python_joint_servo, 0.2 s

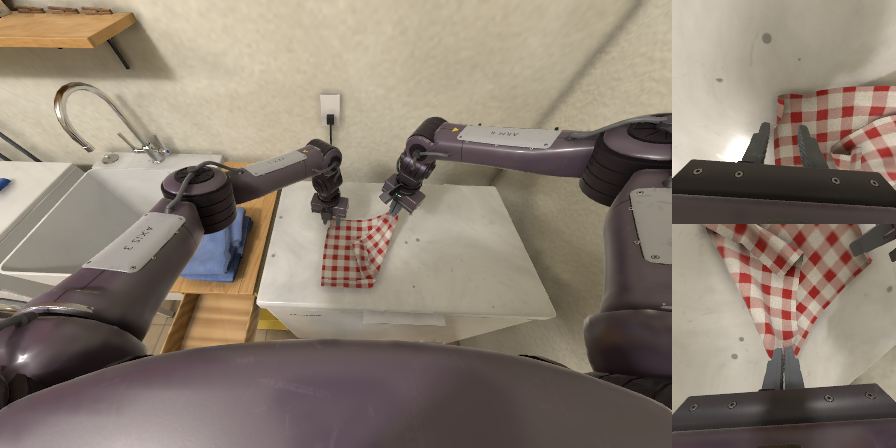R joints 96 32 -117 82 -62 7 6, 562 -185 967, 7 5 -100, 72 69 9, 2. L joints 74 2 -97 47 -71 -6 120, 569 14 896, 3 -4 -100, -24 -97 4, 35. Torso joints 844. Base. Head 0 56. Camera 129 -1 1543, 55 0 -83, 0 -100 0
right.servo_j([1.667, 0.564, -2.045, 1.425, -1.074, 0.115, 0.113])
right.gripper.move(0.002)
left.servo_j([1.299, 0.044, -1.687, 0.825, -1.239, -0.104, 2.101])
left.gripper.move(0.035)
torso.move(0.844)
base.move(0.000, 0.000, 0.000)
head.move(0.000, 0.978)

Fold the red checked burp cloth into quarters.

right.servo_j([1.667, 0.564, -2.045, 1.425, -1.074, 0.115, 0.112])
right.gripper.move(0.003)
left.servo_j([1.298, -0.001, -1.697, 0.741, -1.240, -0.089, 2.085])
left.gripper.move(0.028)
